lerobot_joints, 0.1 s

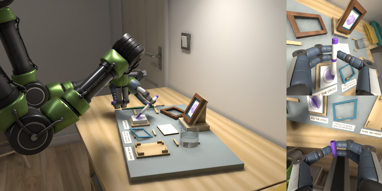R joints -26 17 108 53 -103 126, 453 85 993, -7 20 -98, 22 -95 -21, 7, tips 0 -13 129, 12 11 130, -12 12 130. L joints 19 4 97 81 -85 62, 610 197 943, 67 -44 -60, -13 -86 49, 6, tips 0 12 128, 12 -11 130, -12 -10 130. Torso joints 639. Base. Camera 384 -812 1310, 17 94 -30, 98 -18 -2
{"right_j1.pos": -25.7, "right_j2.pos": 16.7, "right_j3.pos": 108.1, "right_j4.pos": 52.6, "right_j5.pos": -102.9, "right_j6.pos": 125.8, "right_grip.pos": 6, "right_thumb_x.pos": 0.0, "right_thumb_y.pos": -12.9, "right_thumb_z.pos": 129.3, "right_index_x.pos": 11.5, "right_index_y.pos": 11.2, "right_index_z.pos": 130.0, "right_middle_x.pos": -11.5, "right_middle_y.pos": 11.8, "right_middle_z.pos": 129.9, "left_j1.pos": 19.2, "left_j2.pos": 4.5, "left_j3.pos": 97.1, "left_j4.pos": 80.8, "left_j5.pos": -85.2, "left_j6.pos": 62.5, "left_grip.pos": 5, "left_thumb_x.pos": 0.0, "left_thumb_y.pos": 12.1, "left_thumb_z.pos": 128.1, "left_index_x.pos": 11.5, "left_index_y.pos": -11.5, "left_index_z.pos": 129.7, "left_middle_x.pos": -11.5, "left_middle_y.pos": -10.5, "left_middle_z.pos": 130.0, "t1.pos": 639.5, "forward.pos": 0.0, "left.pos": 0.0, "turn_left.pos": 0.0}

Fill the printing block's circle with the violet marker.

{"right_j1.pos": -25.7, "right_j2.pos": 16.7, "right_j3.pos": 108.0, "right_j4.pos": 52.6, "right_j5.pos": -102.9, "right_j6.pos": 125.8, "right_grip.pos": 0, "right_thumb_x.pos": 0.0, "right_thumb_y.pos": -6.3, "right_thumb_z.pos": 125.8, "right_index_x.pos": 11.5, "right_index_y.pos": 5.9, "right_index_z.pos": 127.5, "right_middle_x.pos": -11.5, "right_middle_y.pos": 7.5, "right_middle_z.pos": 127.7, "left_j1.pos": 19.5, "left_j2.pos": 4.2, "left_j3.pos": 97.4, "left_j4.pos": 80.9, "left_j5.pos": -85.5, "left_j6.pos": 62.4, "left_grip.pos": 0, "left_thumb_x.pos": 0.0, "left_thumb_y.pos": 2.2, "left_thumb_z.pos": 123.4, "left_index_x.pos": 11.5, "left_index_y.pos": -0.3, "left_index_z.pos": 122.2, "left_middle_x.pos": -11.5, "left_middle_y.pos": -3.3, "left_middle_z.pos": 126.8, "t1.pos": 639.5, "forward.pos": 0.0, "left.pos": 0.0, "turn_left.pos": 0.0}
